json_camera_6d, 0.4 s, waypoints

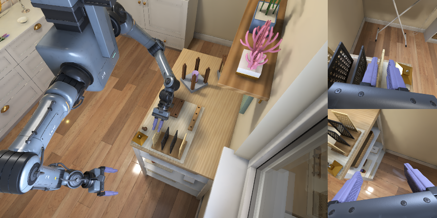R -238 350 947, 64 32 70, 15 84 -53, 94. L -44 120 1188, -29 94 17, -92 -32 23, 24. Base. Camera 2045, -2 -54 -84
{"right": {"position": [-0.238, 0.350, 0.947], "rotation": [0.757, -0.442, -0.482, 0.153, 0.836, -0.527], "gripper": 0.094}, "left": {"position": [-0.044, 0.120, 1.188], "rotation": [-0.270, 0.085, -0.959, -0.918, -0.322, 0.230], "gripper": 0.024}, "base": [0.000, 0.000, 0.000]}

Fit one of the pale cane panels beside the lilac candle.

{"right": {"position": [-0.238, 0.350, 0.947], "rotation": [0.757, -0.442, -0.482, 0.153, 0.836, -0.526], "gripper": 0.094}, "left": {"position": [-0.048, 0.136, 1.199], "rotation": [-0.260, 0.086, -0.962, -0.925, -0.309, 0.222], "gripper": 0.024}, "base": [0.000, 0.000, 0.000]}
